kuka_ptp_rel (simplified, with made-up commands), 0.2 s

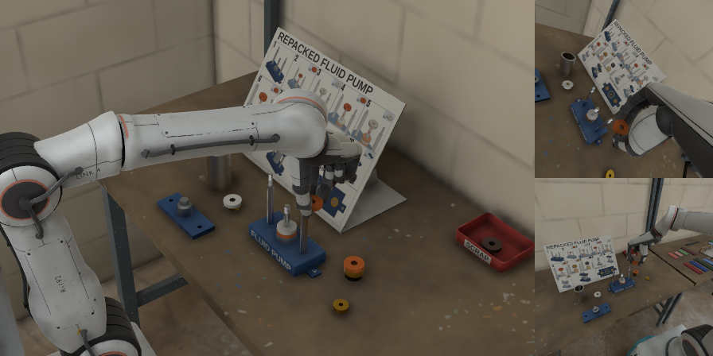R joints 7 -16 115 13 65 -72, 508 55 189, 2 1 -100, 81 58 2, 31, tips 22 40 177, 34 91 178, 9 92 178, -14 59 81, -31 59 73. Torso joints 369. Base. Camera -153 -884 1104, 41 68 -60, 86 -52 0

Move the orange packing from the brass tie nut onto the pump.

PTP_REL {A1 -7.27, A2 0.16, A3 -0.21, A4 -1.84, A5 -3.28, A6 6.87}
GRIP(15.7)
SET_ring({ring_x 0.3, ring_y 1.5, ring_z -1.8})
SET_little({little_x -0.8, little_y 1.4, little_z -1.2})
